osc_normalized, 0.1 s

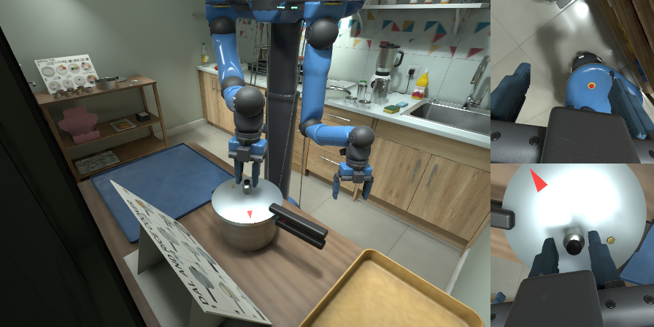R 597 191 201, 10 2 -99, 20 -98 0, 38. L 311 452 41, 5 5 -100, 44 -90 -2, 94. Base. Camera 1092 476 620, -73 -43 -54, -50 87 -2

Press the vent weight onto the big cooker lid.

[-0.001, -0.003, 0.004, 0.000, 0.000, 0.000, 0.10, 0.000, 0.000, 0.000, 0.000, 0.000, 0.000, -1.00, 0.000, 0.000, 0.000]
